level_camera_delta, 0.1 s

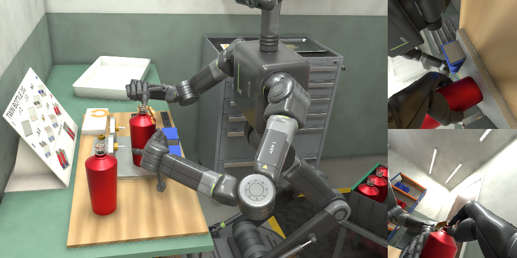R -138 533 1178, 19 35 -92, -2 -93 -36, 0, tips 14 40 124, 16 54 126, 6 43 72, -10 41 64, -21 40 58. L -136 665 1133, -67 34 66, -71 -2 -71, 71, tips 16 -9 124, 22 -94 126, 5 -95 125, -12 -95 121, -28 -102 104. Base. Camera 762, 2 46 89, 100 -5 0

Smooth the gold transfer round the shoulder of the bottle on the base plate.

R501499501501500500501t500501500i500498499m500500500l500500499 L500499500500500500485t502445480i499530498m501523498r501509500l500500500 B500500500
